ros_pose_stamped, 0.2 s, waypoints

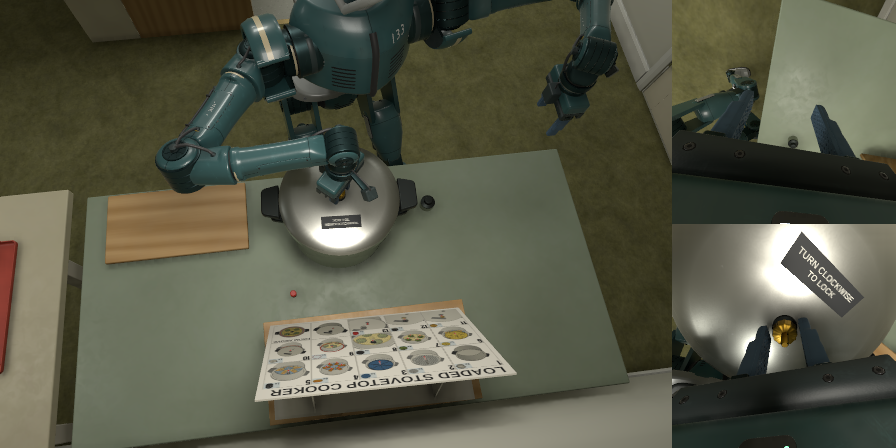R 354 -158 990, 0 0 -100, 56 -83 0, 34. L 359 360 1022, 0 0 -100, 97 -24 0, 70. Base. Camera 746 -326 1962, -31 13 -94, 36 93 1
right_pose: {position: {x: 0.3536, y: -0.1582, z: 0.9898}, orientation: {x: 0.956, y: 0.294, z: -0.002, w: 0.000}}
right_gripper: {position: 0.0343}
left_pose: {position: {x: 0.3594, y: 0.3597, z: 1.0219}, orientation: {x: 0.788, y: 0.615, z: 0.002, w: 0.000}}
left_gripper: {position: 0.0696}
base: {forward: 0.0000, left: 0.0000, turn_left: 0.000}

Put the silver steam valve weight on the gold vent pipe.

right_pose: {position: {x: 0.3533, y: -0.1596, z: 1.0028}, orientation: {x: 0.955, y: 0.297, z: -0.001, w: 0.000}}
left_pose: {position: {x: 0.3616, y: 0.3433, z: 1.0154}, orientation: {x: 0.789, y: 0.615, z: 0.003, w: 0.000}}
left_gripper: {position: 0.0516}
base: {forward: 0.0000, left: -0.0002, turn_left: 0.000}
